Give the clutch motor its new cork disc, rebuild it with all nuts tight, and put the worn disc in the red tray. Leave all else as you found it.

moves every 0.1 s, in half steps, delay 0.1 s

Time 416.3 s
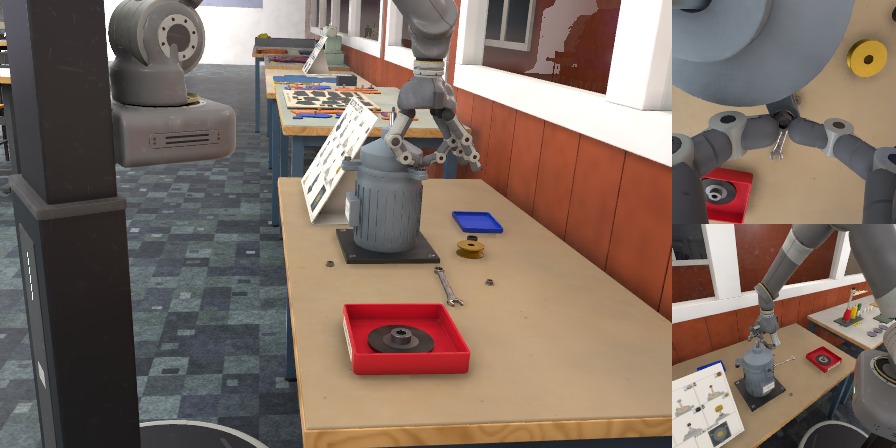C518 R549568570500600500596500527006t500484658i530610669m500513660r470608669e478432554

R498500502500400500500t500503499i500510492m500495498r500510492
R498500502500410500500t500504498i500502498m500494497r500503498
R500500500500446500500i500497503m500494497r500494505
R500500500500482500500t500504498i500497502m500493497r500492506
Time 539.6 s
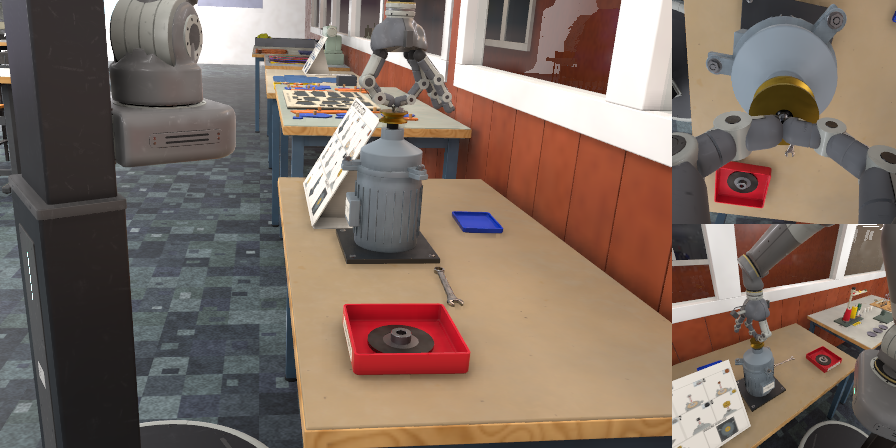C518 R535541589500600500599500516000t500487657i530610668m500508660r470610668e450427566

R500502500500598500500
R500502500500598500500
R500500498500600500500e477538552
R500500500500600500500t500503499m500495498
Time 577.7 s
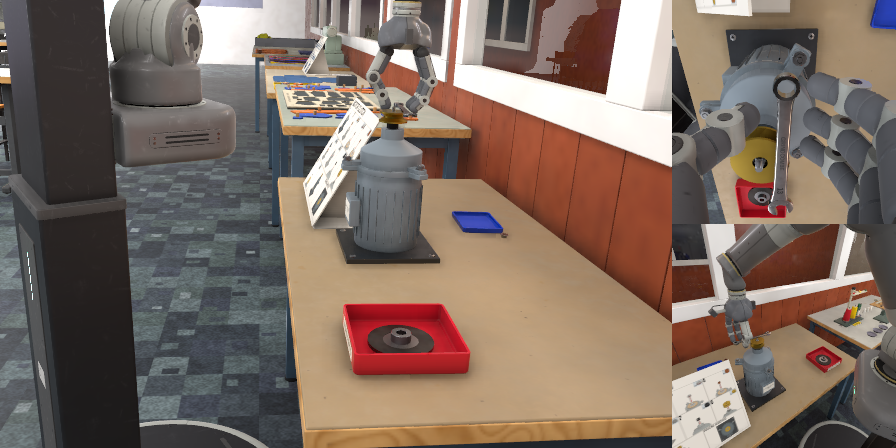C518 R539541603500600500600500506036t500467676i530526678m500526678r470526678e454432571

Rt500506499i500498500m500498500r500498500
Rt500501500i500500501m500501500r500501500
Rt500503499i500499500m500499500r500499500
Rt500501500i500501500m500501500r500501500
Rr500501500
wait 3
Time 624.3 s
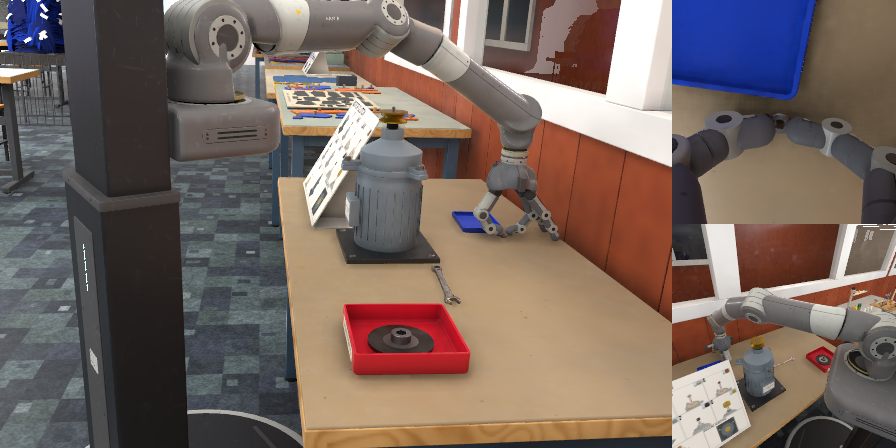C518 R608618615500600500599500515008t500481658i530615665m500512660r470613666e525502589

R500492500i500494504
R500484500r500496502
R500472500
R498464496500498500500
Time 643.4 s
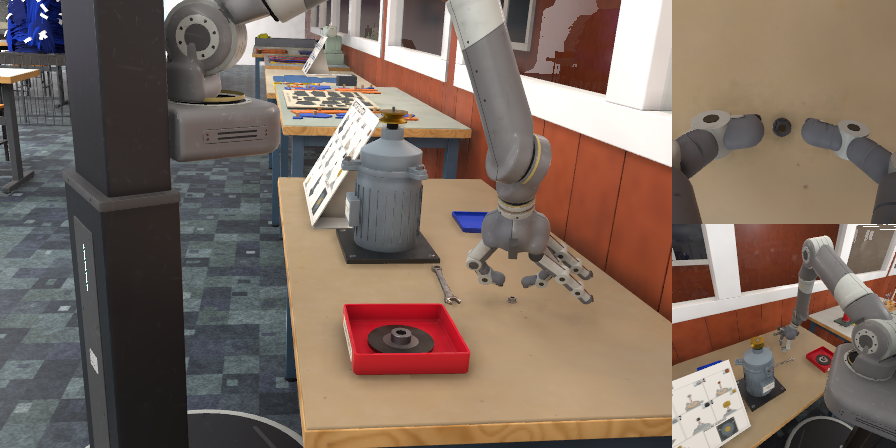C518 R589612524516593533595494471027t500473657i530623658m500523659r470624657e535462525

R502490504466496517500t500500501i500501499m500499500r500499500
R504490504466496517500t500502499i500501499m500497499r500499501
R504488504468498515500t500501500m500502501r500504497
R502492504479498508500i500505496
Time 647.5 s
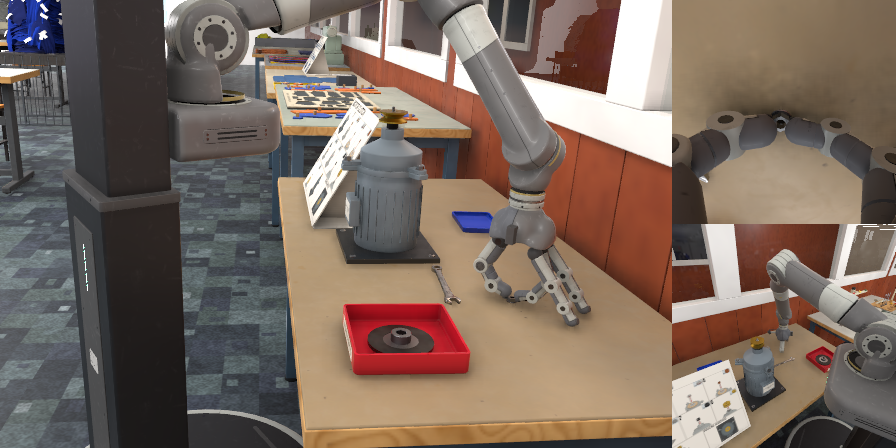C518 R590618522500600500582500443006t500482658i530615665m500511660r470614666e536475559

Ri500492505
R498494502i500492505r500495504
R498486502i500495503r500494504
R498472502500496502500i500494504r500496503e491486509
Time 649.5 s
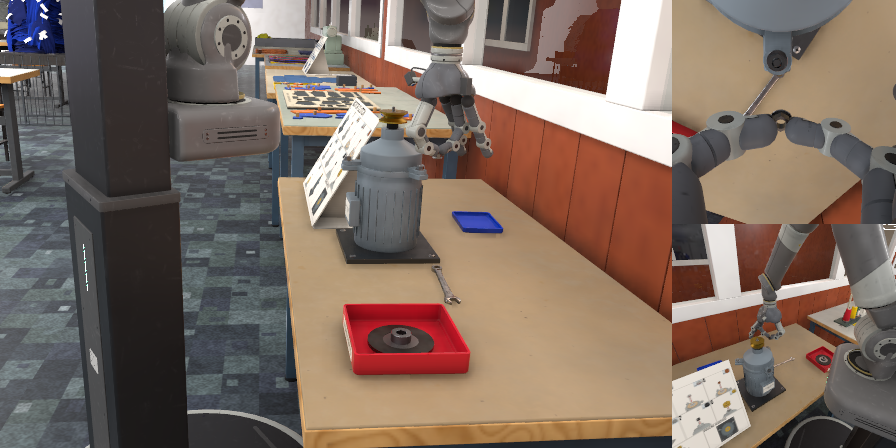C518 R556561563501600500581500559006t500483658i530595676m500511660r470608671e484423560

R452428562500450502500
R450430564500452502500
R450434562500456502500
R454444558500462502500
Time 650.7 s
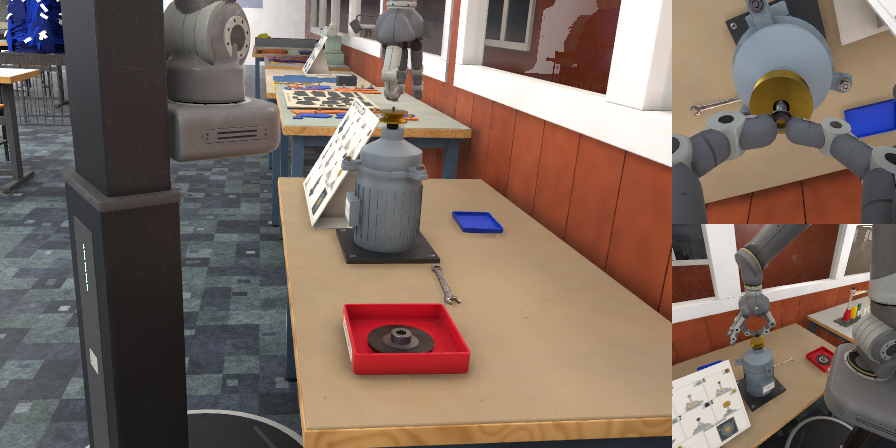C518 R535537589499600500528501596006t500483658i530595676m500511660r470608671e465414546

R500510498
R500512498
R500510500500500498500
R500508500
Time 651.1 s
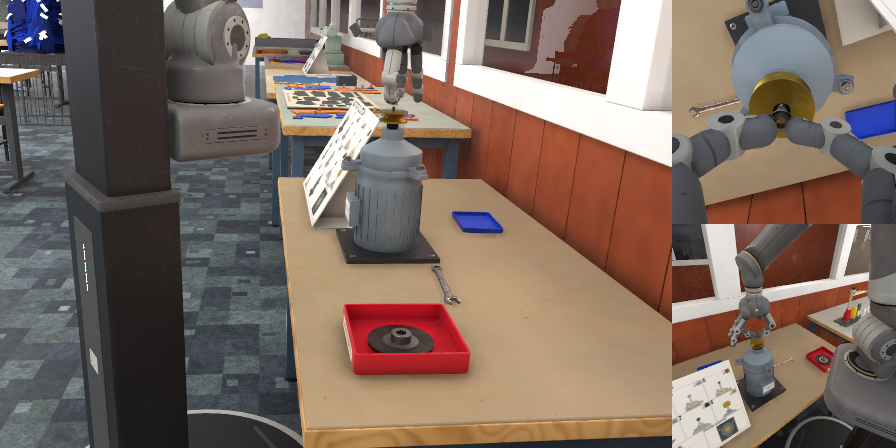C518 R535539589499600500528500596006t500483658i530595676m500511660r470608671e465414547

R500506500
R500506500
R500506500
hold
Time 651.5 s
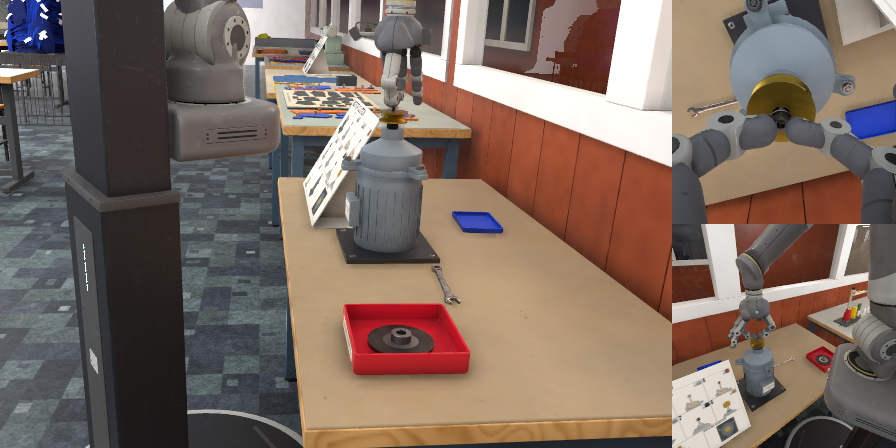C518 R535541589500600500528500596006t500483658i530595676m500511660r470608671e466415548

R500502500
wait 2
R500502498500526500500m500491494
R500502498500554500500
R500502498500576500500
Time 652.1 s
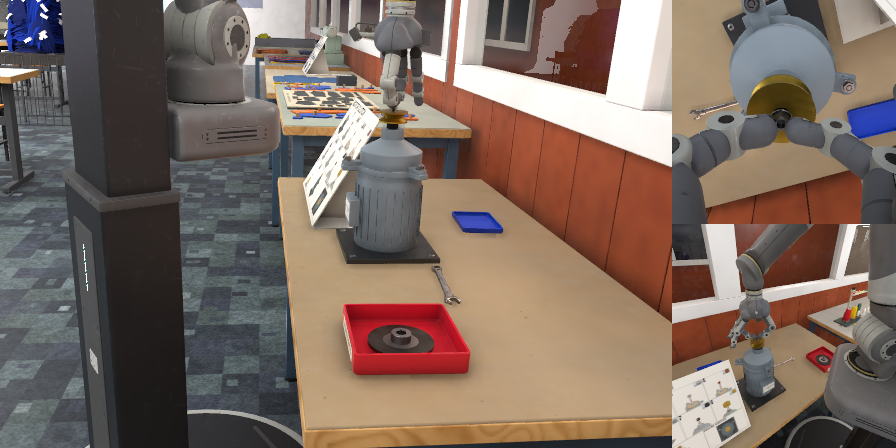C518 R535541589500600500535500594006t500483658i530595676m500511660r470608671e466415548

R500502498500590500500
R500502498500598500500m500490495
R500502498500598500500e493502513
R500502498500600500500
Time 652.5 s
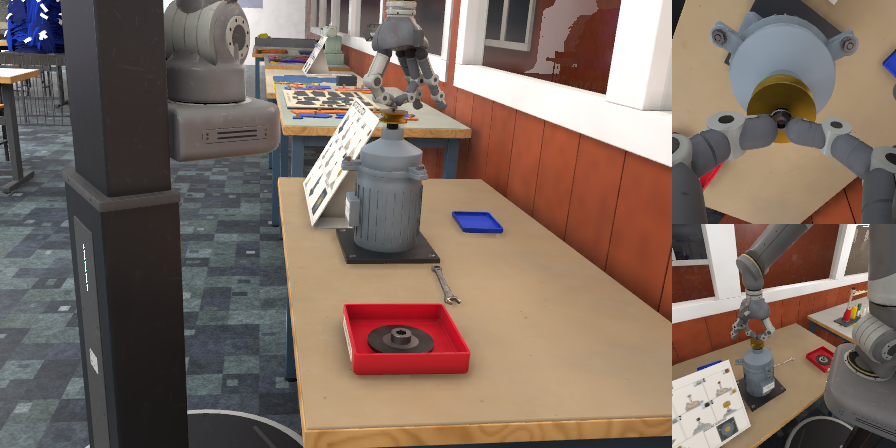C518 R535541589500600500579500561006t500483658i530595676m500512660r470608671e465415549

R500502498500602500500
R498502498500602500500
R498502498500602500500
R498502498500602500500
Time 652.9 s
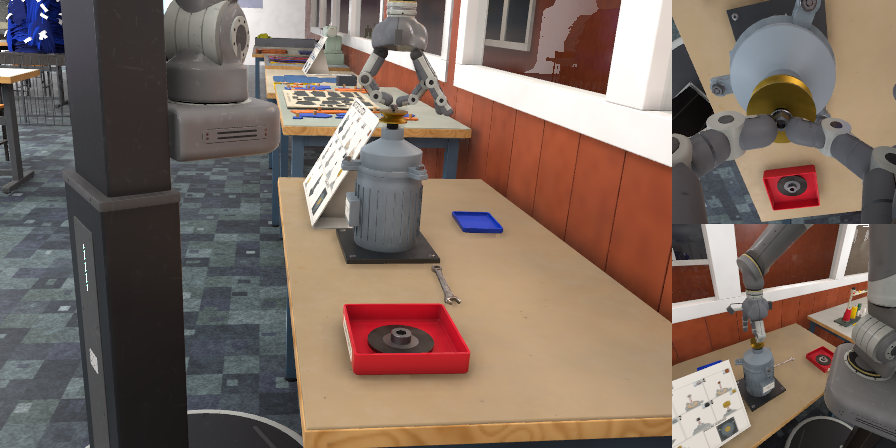C518 R535541588500600500597500478006t500483658i530595676m500511660r470608671e464415551

R498502500500602500500
R498502500500602500500e486504519
R498502500500602500500
R498502502498600500500
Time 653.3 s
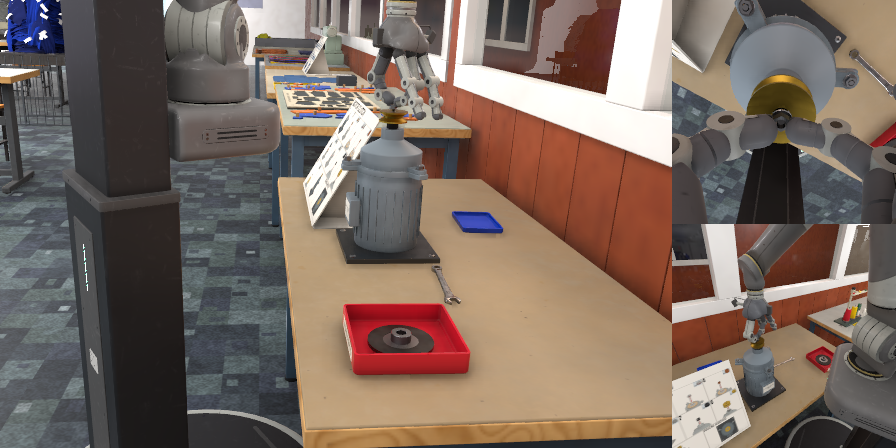C518 R535541588500600500553501415006t500483658i530595676m500511660r470608671e462416554

R500502502498600500500
R500502502500602500500
R500502502500602500500
R500502502500602500500e476514544
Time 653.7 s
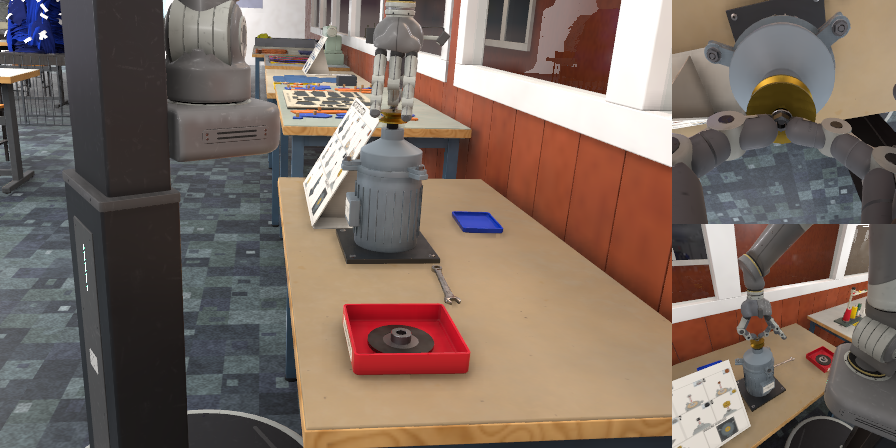C518 R534541588500600500477500403006t500483658i530595676m500512660r470608671e458417558

R502502502498600500500t500505498m500491495
R502502502498564500500t500502499m500496498
Rt500499500m500501500
R502502500500480500500t500498500m500502500
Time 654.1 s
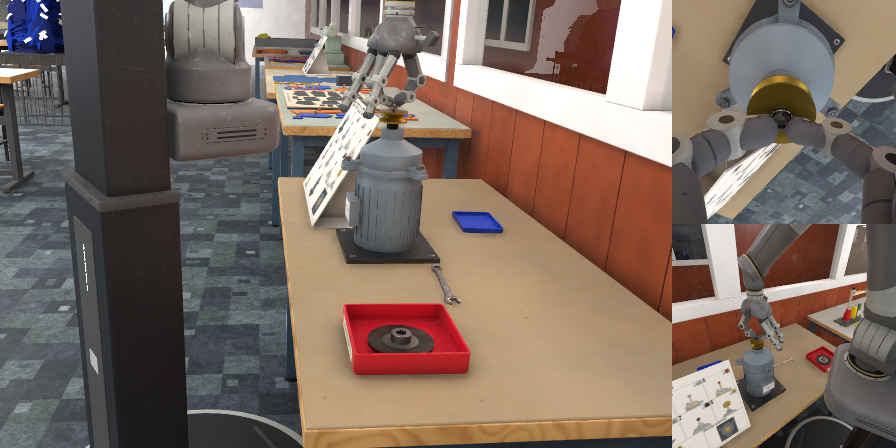C518 R534541588500600500422500438006t500483658i530595676m500512660r470608671e454420567

R502502500500452500500t500496500m500503500
R502500500500428500500t500498500m500503500
R502500498500410500500
R500500498502402500500
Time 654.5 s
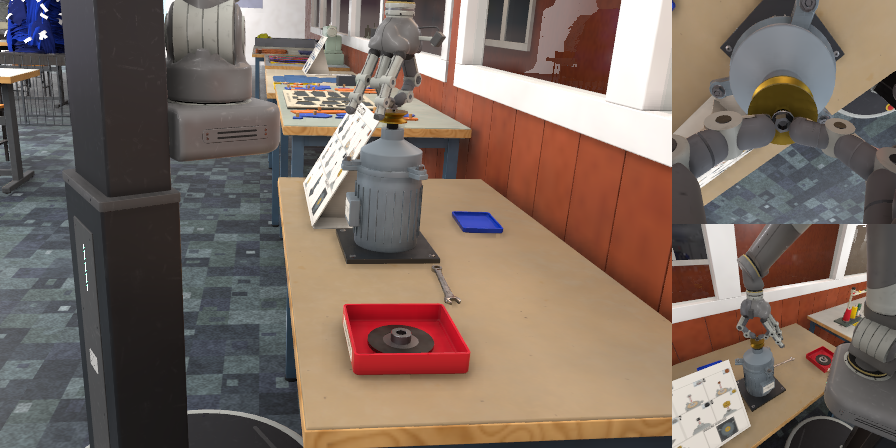C518 R535541589500600499445499416011t500480658i530595676m500515660r470608671e456418563

R500500500500400500500i500512493m500502500r500507495
R500500500500400500500i500517491
R500500500500402500500i500523485r500513490
R500500500500402500500i500517488
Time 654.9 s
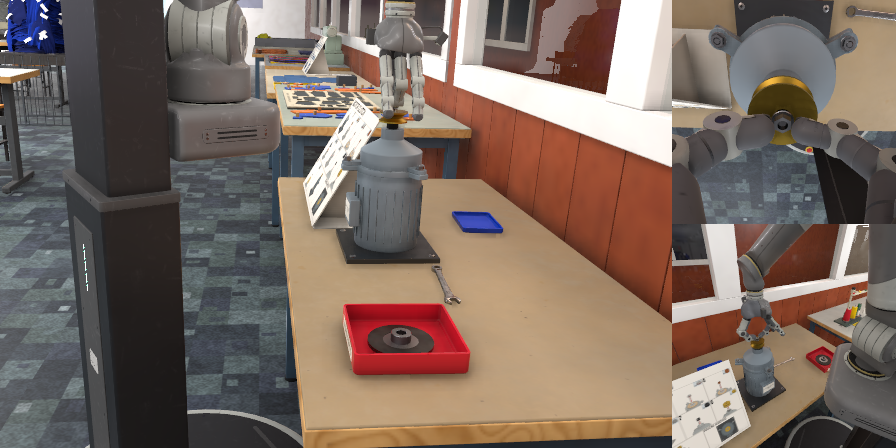C518 R535541588500600500509500400013t500480658i530600674m500516660r470610669e460416556

R500498500500402502500i500513490r500509492
R502500500500402502500i500508494
R502500500500402500500r500504496
R500500500502402500500i500501499
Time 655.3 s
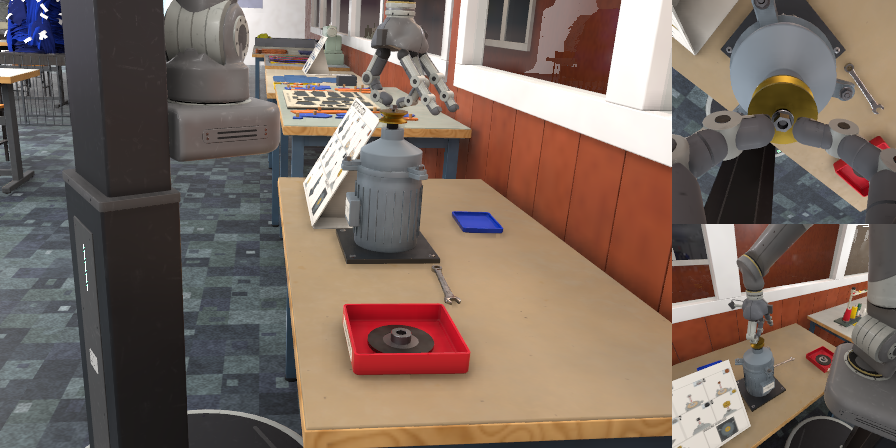C518 R535541588500600499576500435013t500480658i530622659m500517660r470620661e463415553

R498500500500402500500r500505496
R500500500500402500500
R500500502500402502500i500503497r500505496
R500498500500402500500r500504496
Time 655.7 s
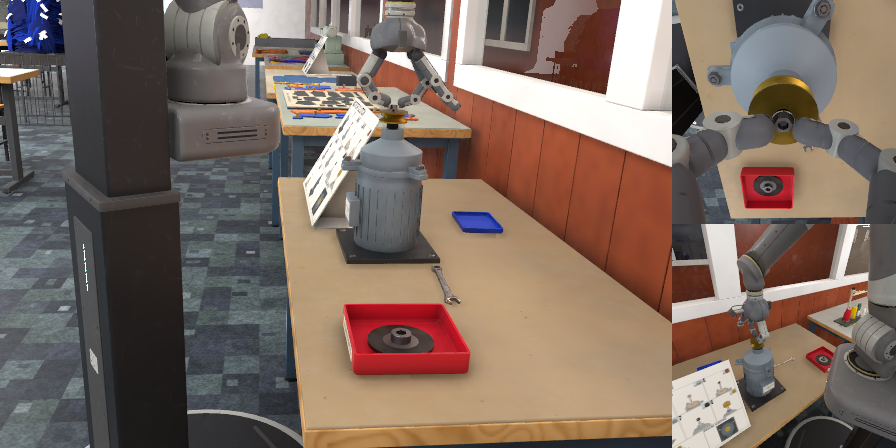C518 R535541589500600500599500515013t500480658i530622660m500517660r470621660e464415550

R500500500500402500500r500502498
R498500500500402500500
R500500500500402500500
R500500500500400500500
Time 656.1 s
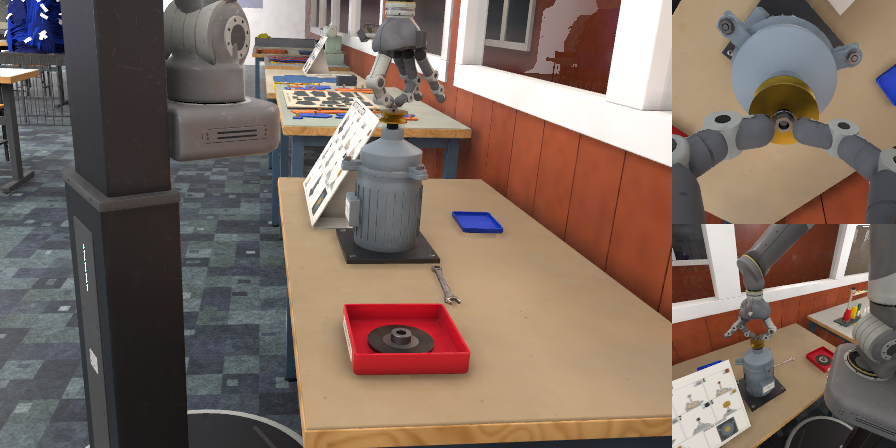C518 R535541589500600500561500579013t500480658i530622659m500517660r470624657e466414548

R500500500500400500500
R500500500500402500500e500500502
R500500500500402500500
R498500500500402500500
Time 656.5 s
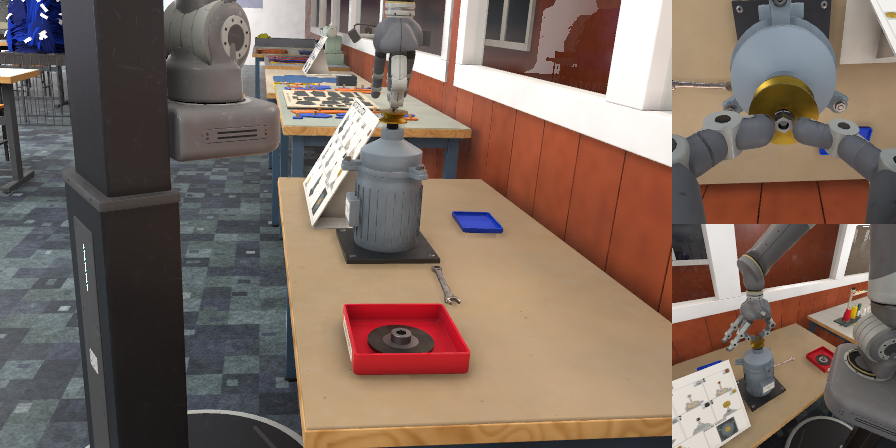C518 R535541589500600500488500599013t500480658i530622659m500517660r470625657e466414547

R500500498500402500500
R500500498500402500500
R500500500498404500500
R500500500498436500500
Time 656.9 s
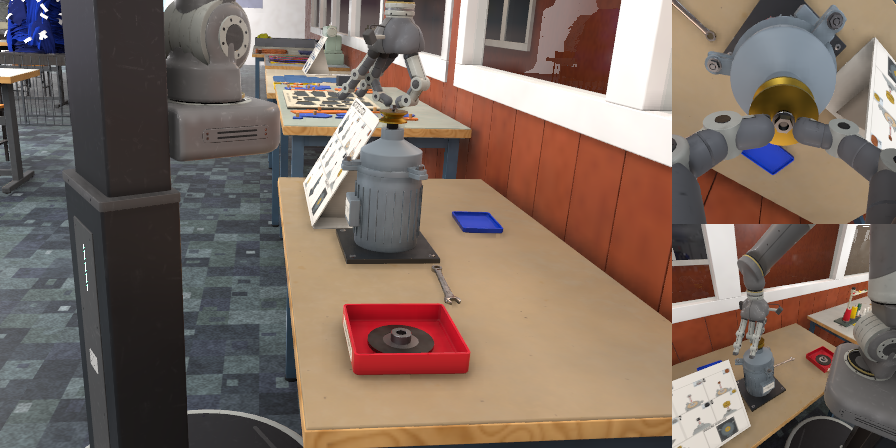C518 R534541589500600500423500564013t500480658i530622659m500517660r470625657e467414546

R500500500500476500500
hold
hold
Rt500503500i500502498m500497500
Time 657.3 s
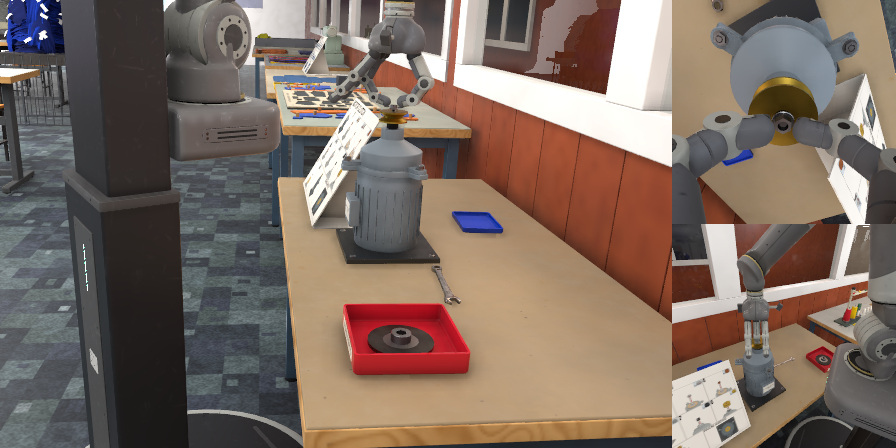C518 R534541589500600500408500538013t500480658i530622659m500517660r470625657e467414545

Rt500505500m500495500
Rt500505500m500495500
Rt500504500i500503497m500495500
Rt500499500m500499499
Rt500501498i500502498m500495497r500498502
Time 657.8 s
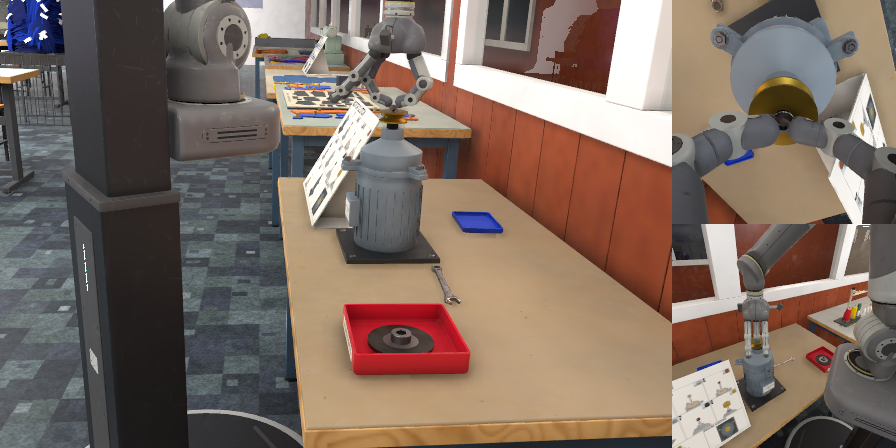C518 R534541589500600500408500539006t500484658i530621660m500514661r470625657e467414545

R500500500500502500500t500502498i500499501r500494505
R502500500500522500500t500503498i500498502m500495497r500493506
R502500500500546500500i500497502r500493506
R502500500500570500500t500504498i500496503m500494497r500492506
R502500500500590500500i500495504m500493497r500493505
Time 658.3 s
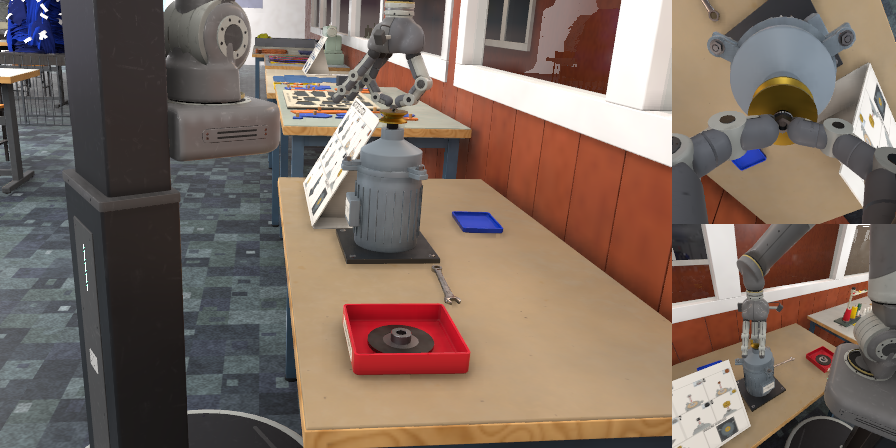C518 R534541589500600500413500550006t500484658i530619662m500513660r470619662e467414545

R502500500500598500500i500492506m500492496
R502500500500600500500t500505497i500492506m500491496r500493505
R502500500500600500500i500495503r500492505
R502500498500598500500i500497502r500492505
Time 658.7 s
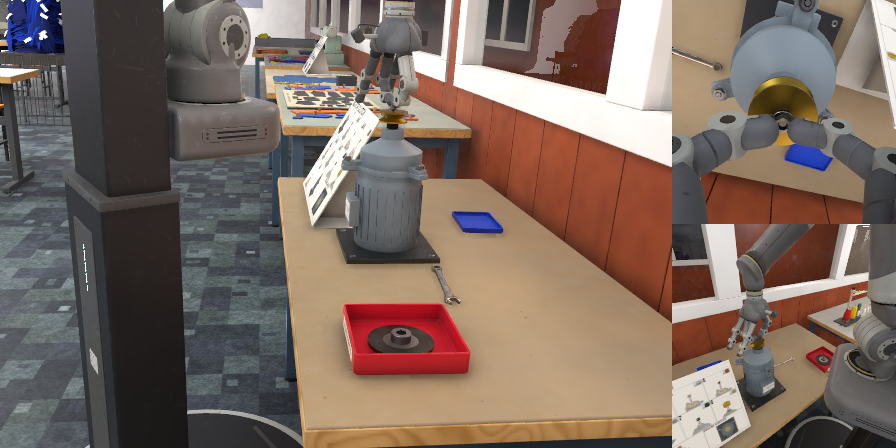C518 R534541589500600500465500594006t500484658i530612667m500513660r470612667e467414547

R502500498500598500500i500498501
R502500498500600500500i500495503r500495502e493502511
R502500498500600500500
R500502498500598500500i500496502r500496502
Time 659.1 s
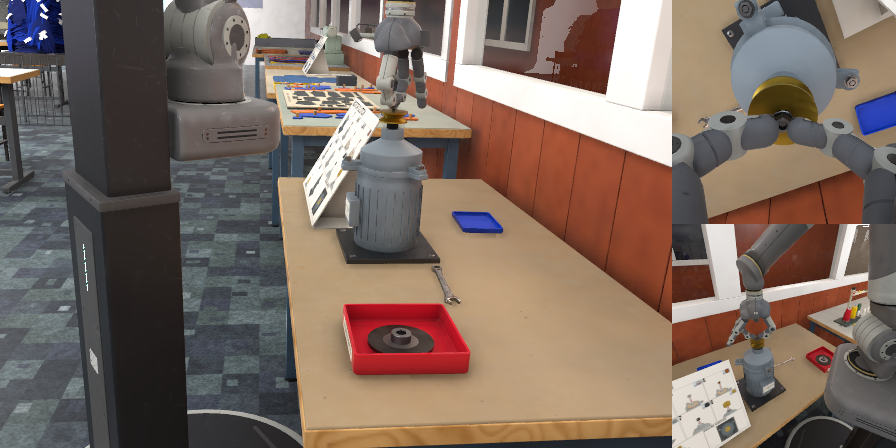C518 R535541589500600500540500592006t500484658i530608670m500513660r470604672e466415548

R500502498500598500500i500497502r500494502
R500502498500598500500i500497502
R500502498500600500500
R500502498500600500500i500499500r500499501
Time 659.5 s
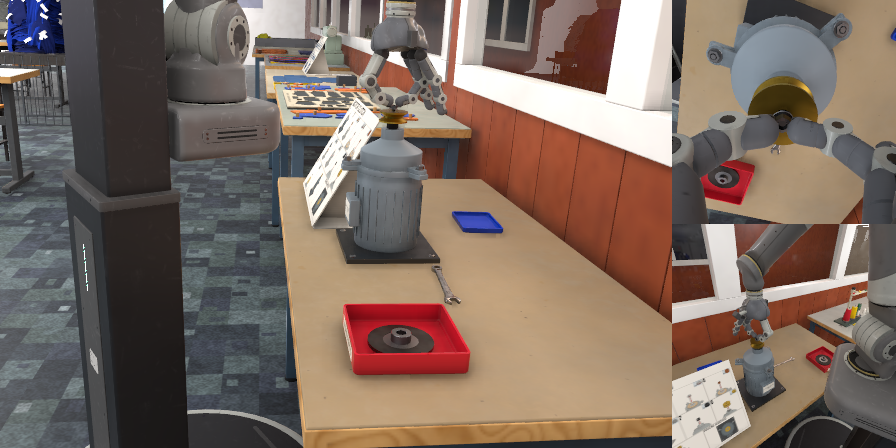C518 R535541589500600500595500530006t500484658i530603673m500513660r470596675e465415550

R500502498500600500500
R498502498500600500500e489502515
R498502498500598500500i500498501
R498502498498598500500i500496502
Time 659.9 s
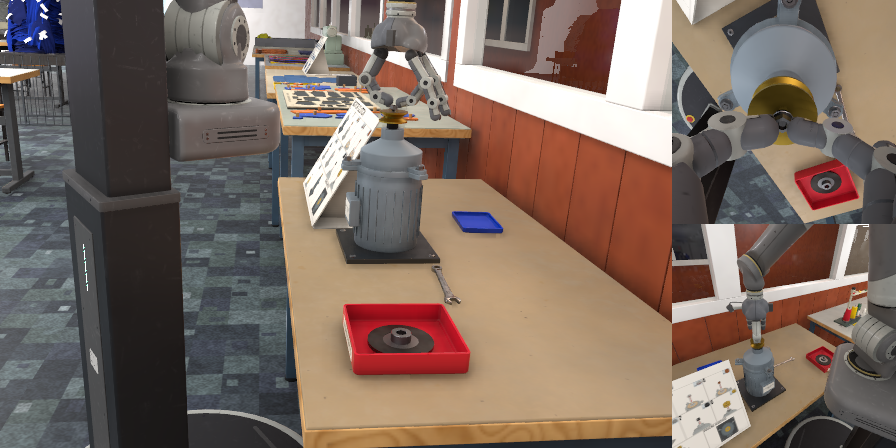C518 R535541589500600500589500454006t500484658i530601674m500513660r470595676e463415552

R498502498498600500500
R498502498500600500500
R498502500500598500500
R498502500500598500500t500506497i500498501
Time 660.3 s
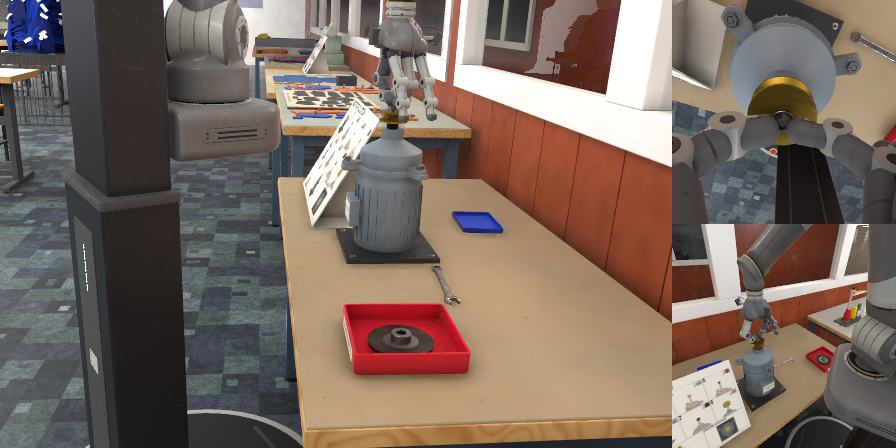C518 R535541588500600500532500405006t500484658i530598675m500512660r470595676e461416555

R498502500500598500500e481508528
R498502500500598500500
R498502500498598500500
R500502500498596500500t500505497m500493496
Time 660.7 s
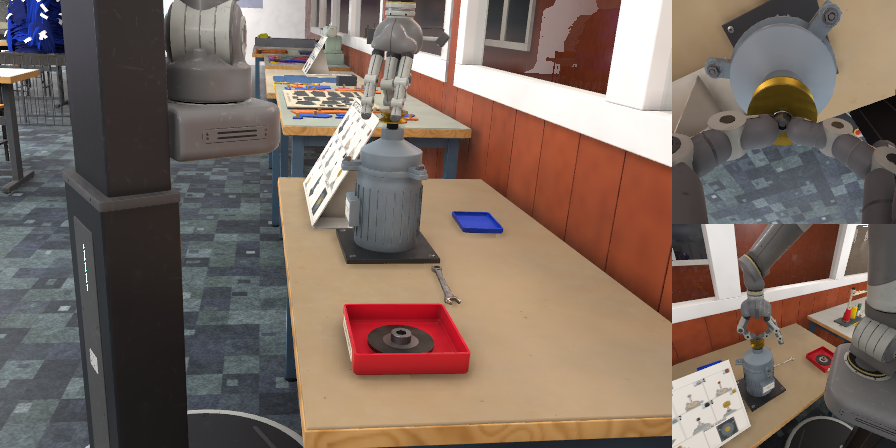C518 R535541588500600500457500410006t500484658i530597676m500512660r470595676e457417561

R500502500500564500500t500502499m500497499
R500500500500520500500t500499500m500501500
R500500500500480500500t500498500m500502500
R500502500500452500500t500496500m500504500
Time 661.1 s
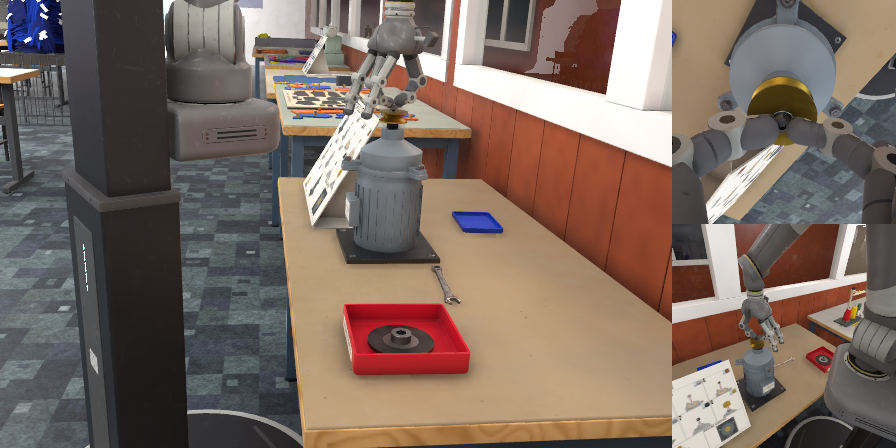C518 R535541588500600500421500439006t500483658i530596676m500512660r470595676e454419566

R500500500500428500500t500497500
R502500500500410500500i500509495m500503500r500510495
R502500500500402500500i500516491r500517491
R500500500500402500500i500520487r500522487
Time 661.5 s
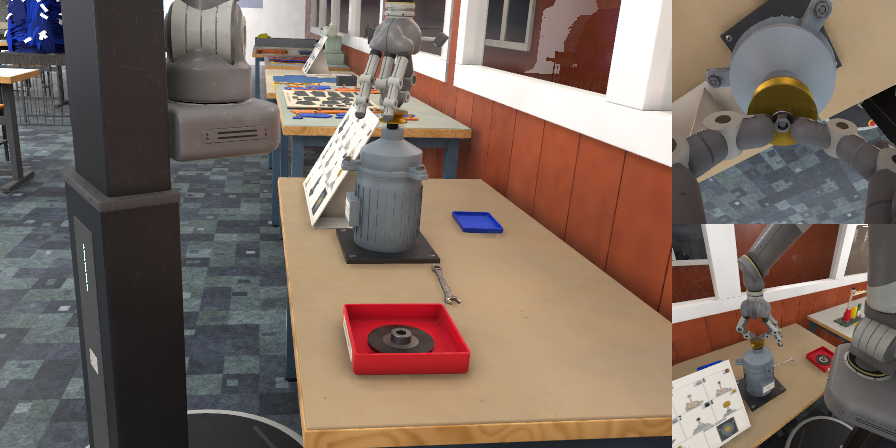C518 R535542588500600500462500408013t500480658i530597676m500516660r470596676e458417560

R500498500500402500500i500516489r500516489
R500498500500402502500i500513490r500512491
R502500500500402502500t500501500i500509493r500508493
R502502500500400500500i500506495r500506495
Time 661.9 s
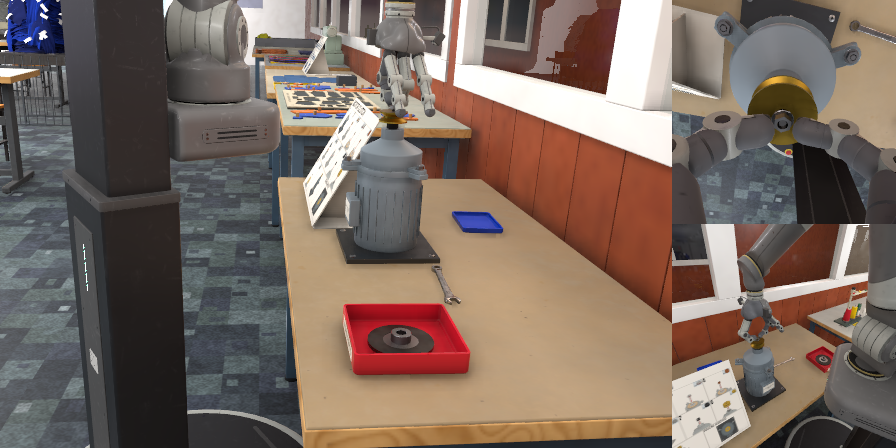C518 R535541588500600500537500407014t500480658i530618662m500517660r470618663e461416555

R500500500502400500500r500503497
R498498500502402500500r500504496
R500500500500402500500
R500500500500402500500r500504496
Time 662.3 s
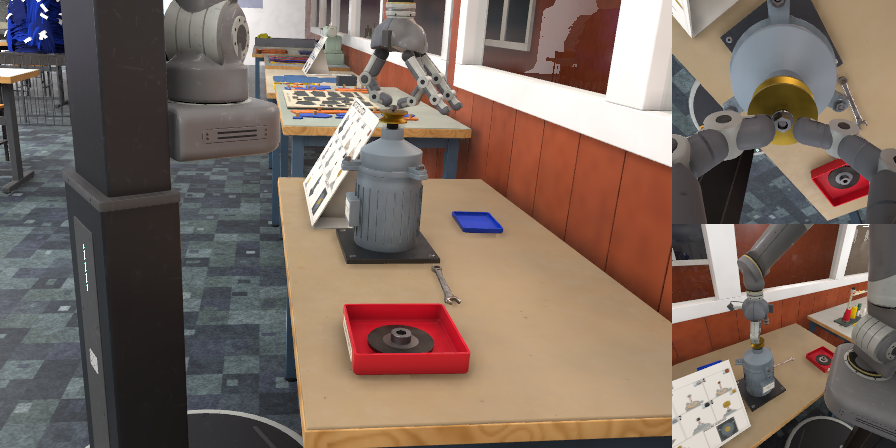C518 R535542589500600500587500451013t500481658i530624658m500517660r470622660e463415551

R500500500500402500500r500505496
R500500500500402500500
R500500500500402500500r500503497
R500500500500402500500
